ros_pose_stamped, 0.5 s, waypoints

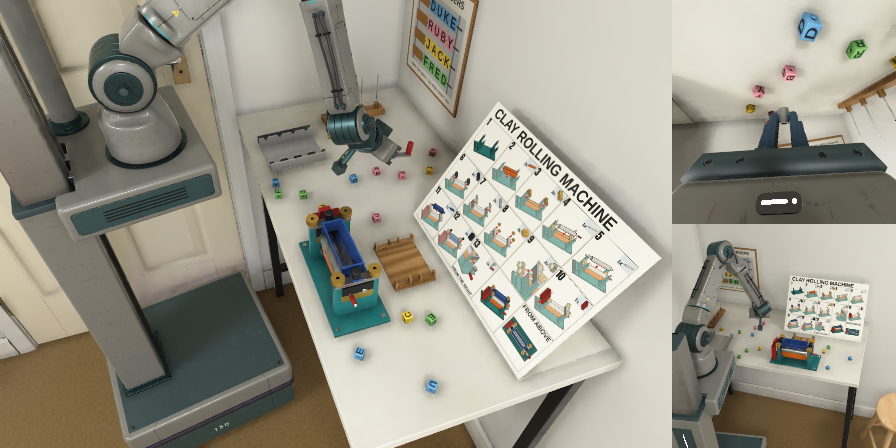R 564 -151 75, 65 30 -70, -30 94 13, 15. Camera 24 -932 796, 32 62 -72, 89 -46 0
pose: {position: {x: 0.5637, y: -0.1505, z: 0.0750}, orientation: {x: -0.118, y: 0.914, z: 0.116, w: 0.370}}
gripper: {position: 0.0149}

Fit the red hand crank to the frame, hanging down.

pose: {position: {x: 0.4780, y: -0.3033, z: 0.1223}, orientation: {x: 0.143, y: 0.902, z: 0.281, w: 0.294}}
gripper: {position: 0.0000}
